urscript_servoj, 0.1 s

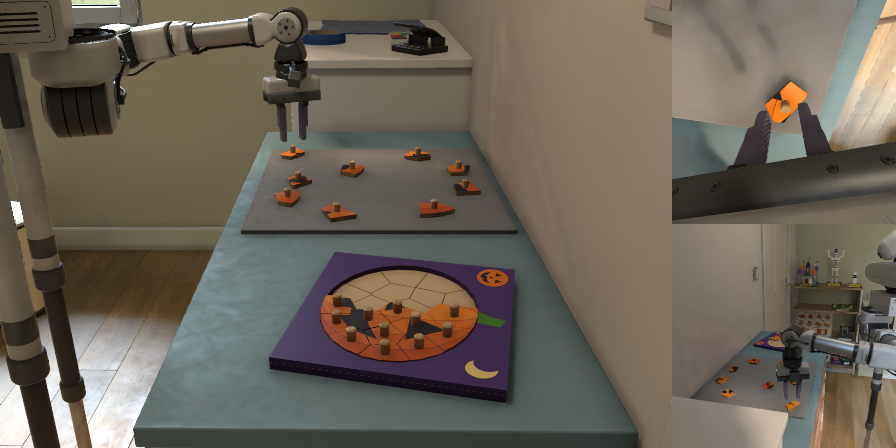R joints -88 94 82 110 83 97 61, 630 247 837, -1 0 -100, -99 -10 1, 32. Torso joints 506. Base. Camera 342 -1174 1229, 24 89 -38, 96 -26 -1
servoj([-1.5304, 1.6374, 1.4247, 1.9283, 1.4552, 1.6889, 1.0564])
rq_move(182)
set_torso([0.506])
set_base([0.000, 0.000, 0.0000])

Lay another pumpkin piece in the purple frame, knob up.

servoj([-1.5299, 1.6375, 1.4236, 1.9263, 1.4539, 1.6899, 1.0661])
set_base([0.000, 0.000, -0.0001])
